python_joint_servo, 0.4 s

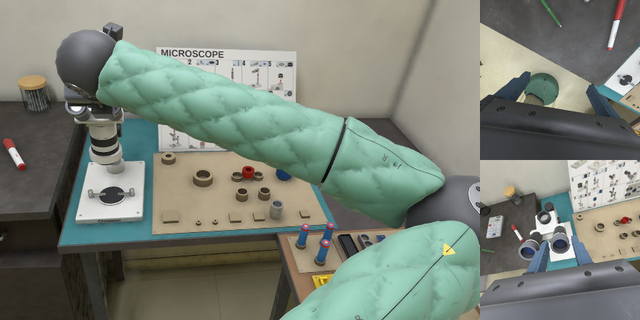R joints 103 51 -86 125 64 -74 65, 746 -131 312, 70 18 -69, 24 -97 -2, 44. L joints 91 53 -72 116 -81 106 -86, 671 238 255, 0 0 -100, 50 -87 0, 110. Torso joints 557. Camera 117 -381 680, 81 0 -59, 7 -99 10
right.servo_j([1.803, 0.887, -1.496, 2.179, 1.122, -1.299, 1.135])
right.gripper.move(0.044)
left.servo_j([1.585, 0.925, -1.251, 2.032, -1.421, 1.857, -1.494])
left.gripper.move(0.110)
torso.move(0.557)

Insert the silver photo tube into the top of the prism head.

right.servo_j([1.810, 0.895, -1.488, 2.190, 1.135, -1.308, 1.134])
